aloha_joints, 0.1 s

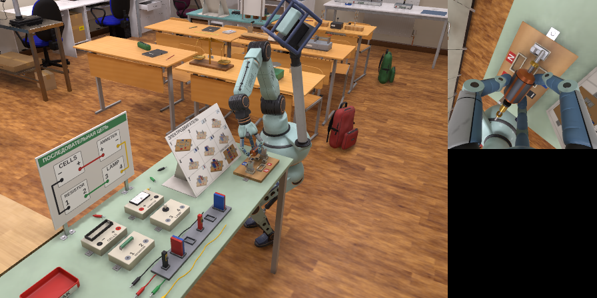R joints -44 9 105 14 58 88, 266 360 100, -22 26 -94, 57 -75 -34, 41, tips 0 -29 146, 24 14 145, -25 14 145. Torso joints 120. Base. Camera 1026 1785 1054, -34 -79 -51, -92 39 1
[-0.763, 0.153, 1.827, 0.240, 1.007, 1.539, 0.29, 0.000, -0.029, 0.146, 0.024, 0.014, 0.145, -0.025, 0.014, 0.145, 0.120, 0.000, 0.000, 0.000]

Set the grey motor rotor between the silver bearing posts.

[-0.767, 0.165, 1.818, 0.246, 1.010, 1.540, 0.18, 0.000, -0.005, 0.134, -0.001, -0.005, 0.129, 0.000, -0.006, 0.129, 0.120, 0.000, 0.000, 0.000]
